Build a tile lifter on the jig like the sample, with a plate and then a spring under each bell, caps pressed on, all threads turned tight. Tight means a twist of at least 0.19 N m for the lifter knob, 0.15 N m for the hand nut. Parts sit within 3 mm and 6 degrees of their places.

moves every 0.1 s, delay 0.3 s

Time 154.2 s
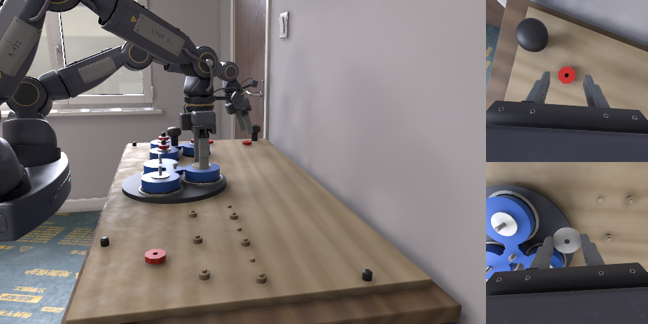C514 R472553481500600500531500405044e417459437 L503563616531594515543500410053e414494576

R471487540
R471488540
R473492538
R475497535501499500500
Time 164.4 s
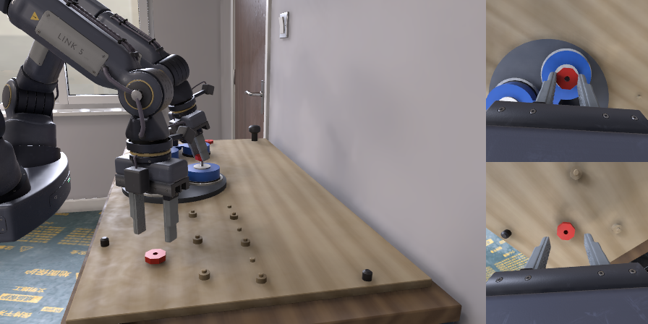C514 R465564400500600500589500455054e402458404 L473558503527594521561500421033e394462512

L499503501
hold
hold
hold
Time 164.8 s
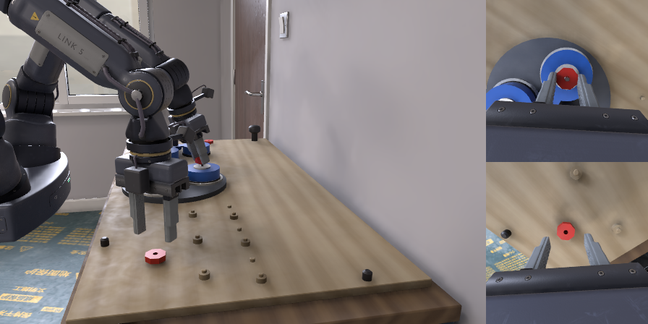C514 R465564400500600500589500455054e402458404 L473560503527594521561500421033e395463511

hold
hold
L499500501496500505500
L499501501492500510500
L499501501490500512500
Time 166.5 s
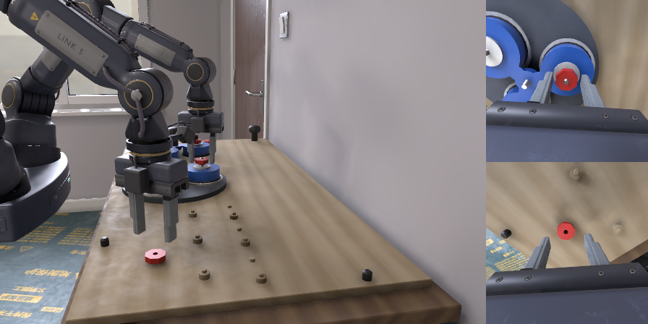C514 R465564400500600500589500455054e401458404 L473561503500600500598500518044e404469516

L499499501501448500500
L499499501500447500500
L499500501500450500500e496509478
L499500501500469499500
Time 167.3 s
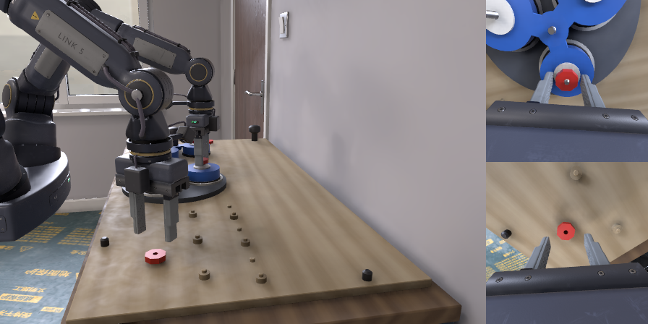C514 R465564400500600500589500455054e402458404 L473561502500600500513500599044e400472503

L499499501500500500460
hold
hold
L499500500500500500467
L499500500500504500500
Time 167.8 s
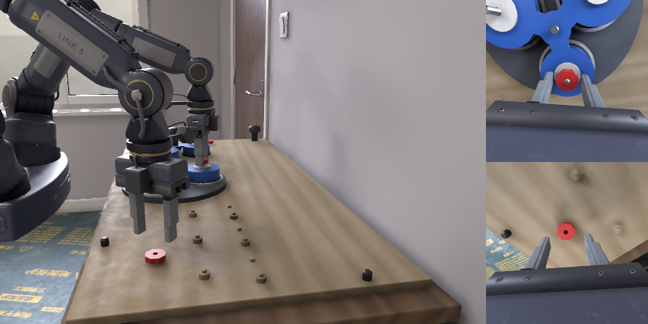C514 R465564400500600500589500455054e402458404 L473561503500600500512500599040e401472503

L499500500500524500500
L499500501500544500500e503498509
L499500501500553500500
L499500501500555500500
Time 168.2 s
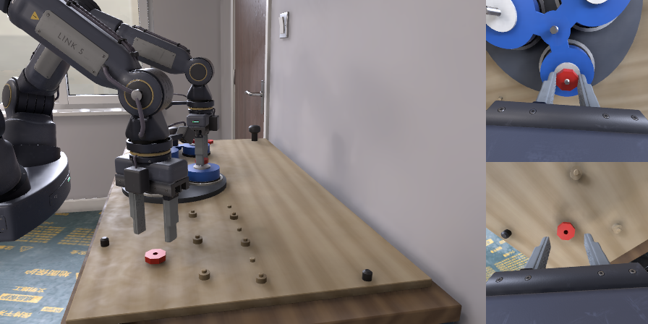C514 R465564400500600500589500455054e402458404 L473561503500600500519500598033e401472504

L499500501500557500500
L499500501500556500500
L499500501500555500500
L499500501500556500500
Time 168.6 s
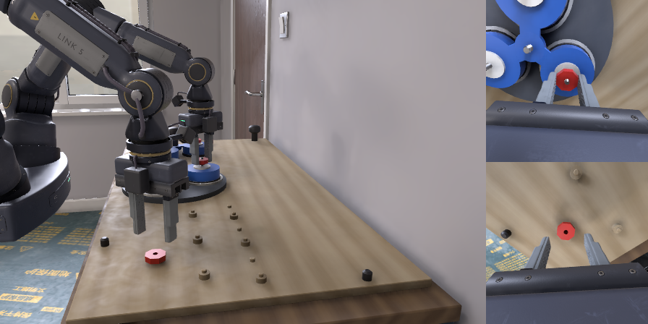C514 R465564400500600500589500455054e402458404 L473561503500600500589500546033e402470510

L499500501500556500500
L499500501500556500500
L499500501500557500500
L499500501500556500500
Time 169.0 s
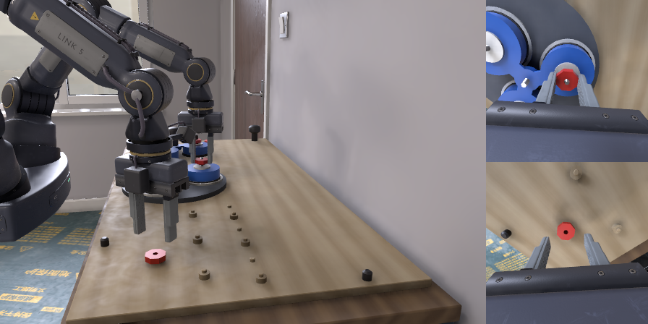C514 R465564400500600500589500455054e402458404 L473561503500600500597500476033e404468518

L499500501500557500500
L500500501500556500500
L500500500500556500500
L500500500500556500500
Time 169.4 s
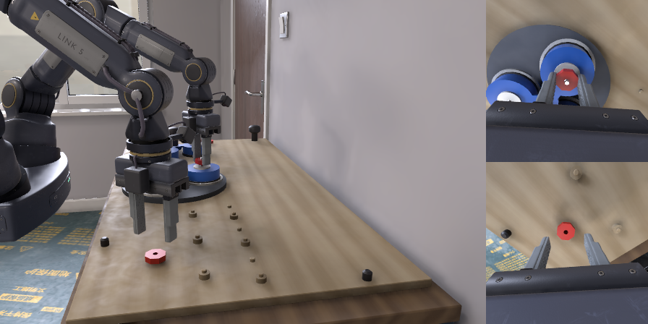C514 R465564400500600500589500455054e402458404 L473561503500600500537500407033e406468525

L500500500500556500500
L499500500500557500500
L499500500500556500500
L499500500500555500500
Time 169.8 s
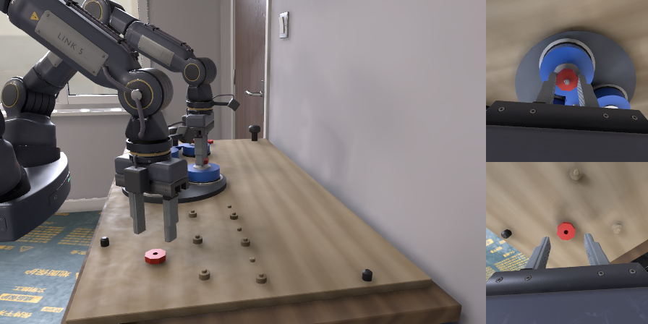C514 R465564400500600500589500455054e402458404 L473561503500600500456500410033e408469532

L499500500500557500500
L499500500500556500500
L499500500500556500500
L499500500500556500500
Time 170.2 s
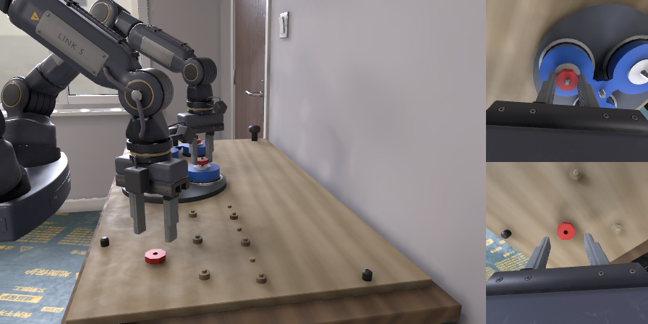C514 R465564400500600500589500455054e402458404 L473561503500600500407500463033e410471538

L499500500500557500500
L499500500500555500500
L499500500500556500500
L499500500500555500500
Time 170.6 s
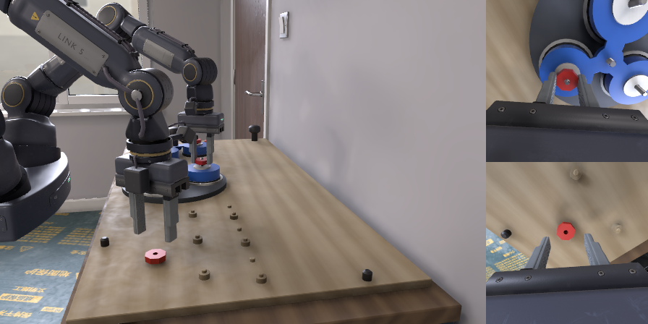C514 R465564400500600500589500455054e402458404 L473562503500600500415500553033e413474544

L499500500500557500500
L499500500500553500500
L499500501500533500500
L499500501500512500500
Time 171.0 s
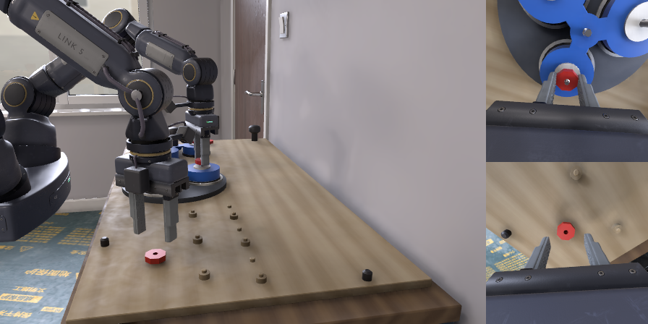C514 R465564400500600500589500455054e402458404 L473562503500600500472500596033e415478548

hold
hold
L499500501500499500511
hold
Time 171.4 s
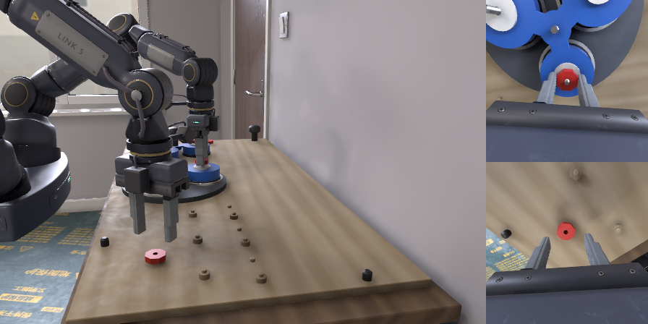C514 R465564400500600500589500455054e402458404 L473562503500600500513500599033e415479550

hold
hold
hold
hold
L498499500500497500500
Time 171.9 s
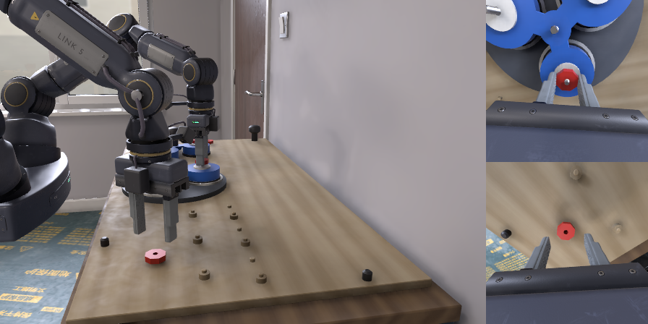C514 R465564400500600500589500455054e402458404 L473562503500600500512500599038e415479550

L498499500500477500500
L499499501500456500500
L499499501500447500500
L499499500500445499500
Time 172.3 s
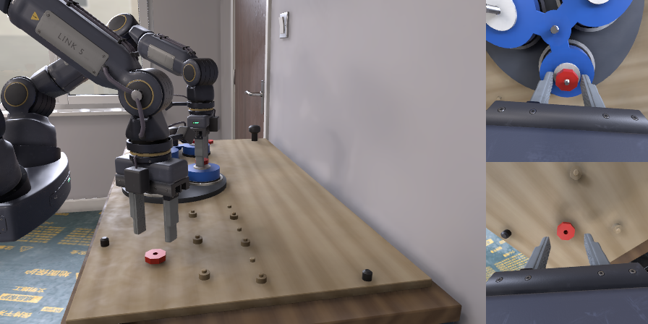C514 R465564400500600500589500455054e402458404 L473562503500600500506500600044e415479549

L499498500500444499500
L498498501500443500500
L499499501500445500500
L499500501500445500500
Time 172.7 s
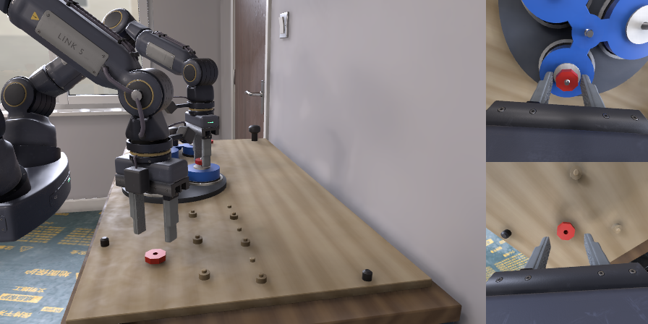C514 R465564400500600500589500455054e402458404 L473562503500600500425500566044e413475544

L499499501500443500500
L499499500500444500500
L499499500500443500500
L498499501500445500500
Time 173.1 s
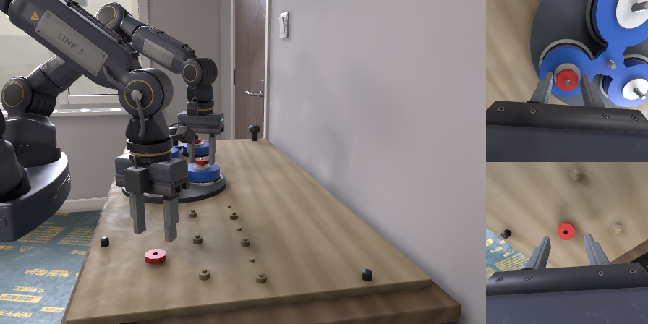C514 R465564400500600500589500455054e402458404 L473562503500600500401500490044e411472539

L499499501500444500500
L499499501500445500500
L499500501500445500500
L498500501500444500500
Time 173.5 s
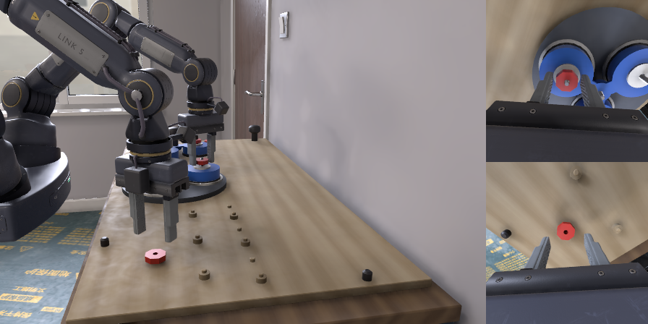C514 R465564400500600500589500455054e402458404 L473562503500600500434500425044e409470533

L498499501500443500500
L499499500500444500500
L499500500500444500500
L499500501500444500500
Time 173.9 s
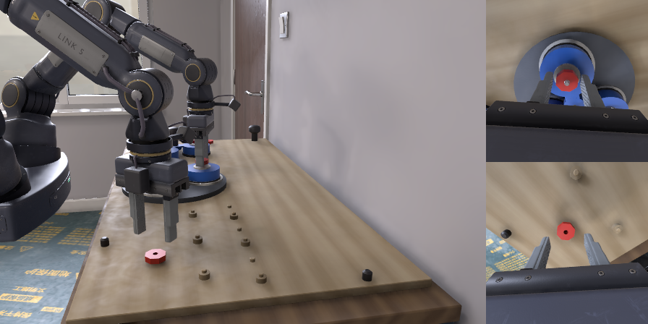C514 R465564400500600500589500455054e402458404 L473562503500600500511500401044e407469527

L499499501500445499500
L499499501500445499500
L499499501500444500500
L499499501500443500500
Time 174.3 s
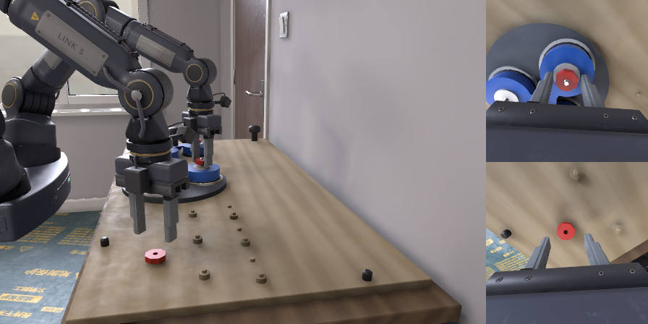C514 R465564400500600500589500455054e402458404 L473562503500600500581500441044e405468520

L499499501500443500500
L498499500500445500500e496506480
L498500501500445500500
L499499500500443500500
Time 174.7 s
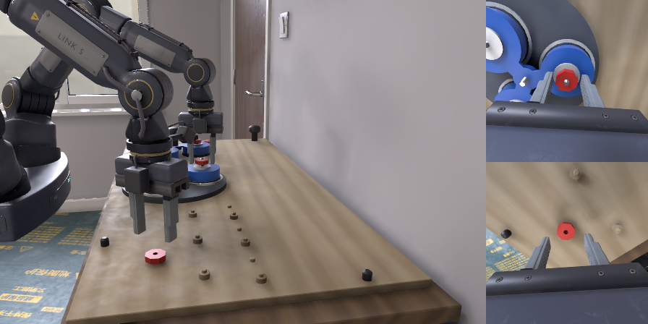C514 R465564400500600500589500455054e402458404 L473562503500600500598500522044e403469513

L499499501500445500500
L499499501500448500500
L499500501500466500500
hold
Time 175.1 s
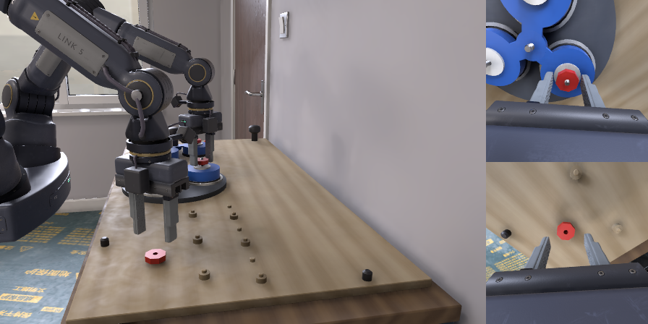C514 R465564400500600500589500455054e402458404 L473561502500600500541500591044e401472505

hold
L498499501500500500460
L498499501500500500460
L499499501500500499460
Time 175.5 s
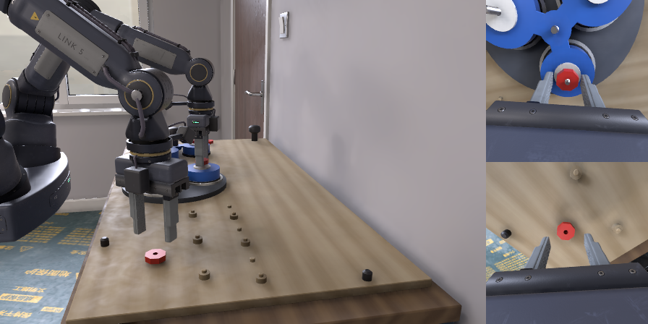C514 R465564400500600500589500455054e402458404 L473562502500600500512500599044e401473503

hold
L499499501500500500463
hold
L499500501500504500500
